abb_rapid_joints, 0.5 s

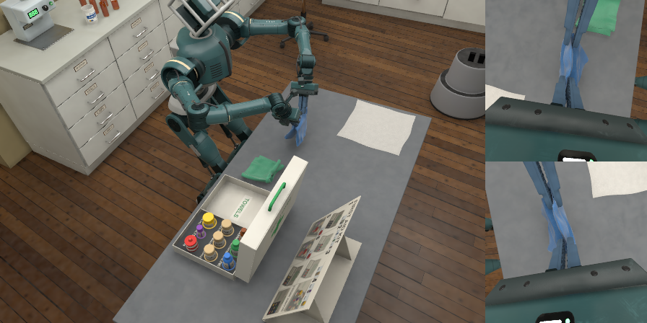R joints 101 42 -102 92 -68 57 -48, 538 -109 147, 17 49 -85, 98 -2 18, 6. L joints 92 25 -89 86 -81 58 -35, 534 -24 146, 16 -54 -83, -98 1 -20, 5. Torso joints 327. Base. Camera 1055 -1300 1343, -38 56 -74, 87 49 -8
T_ROB_R: MoveAbsJ [101.3,42.1,-102.2,91.6,-67.7,56.7,-48.2], vmax, fine, tool0;
T_ROB_R: g_MoveTo 5.9;
T_ROB_L: MoveAbsJ [91.6,24.9,-89.4,86.3,-80.9,58.2,-34.5], vmax, fine, tool0;
T_ROB_L: g_MoveTo 4.9;
Set_torso [327.5];
Set_base [0.0,0.0,0.0];

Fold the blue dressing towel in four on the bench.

T_ROB_R: MoveAbsJ [99.8,47.0,-101.3,90.7,-72.2,52.2,-55.3], vmax, fine, tool0;
T_ROB_R: g_MoveTo 7.2;
T_ROB_L: MoveAbsJ [91.9,17.7,-91.0,80.5,-88.8,52.5,-33.1], vmax, fine, tool0;
T_ROB_L: g_MoveTo 6.7;
Set_base [0.0,-0.1,0.0];
